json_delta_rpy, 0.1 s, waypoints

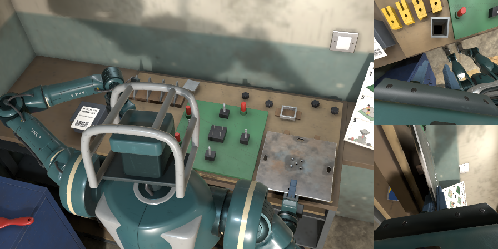R 380 -306 43, 100 0 0, 0 0 100, 6. L 365 265 221, -1 0 -100, -51 -86 0, 38. Base. Camera -429 -300 1280, 60 26 -76, 30 -95 -9

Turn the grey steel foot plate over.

{"right": {"position": {"x": 3.8, "y": 1.2, "z": 0.0}, "rotation": {"roll": 0.4, "pitch": -0.1, "yaw": 0.5}, "grip": 0.13}, "left": {"position": {"x": -1.1, "y": 0.6, "z": -0.1}, "rotation": {"roll": -0.3, "pitch": -0.4, "yaw": 0.5}}, "base": {"forward": -0.3, "left": 0.0, "turn_left": 0.0}}
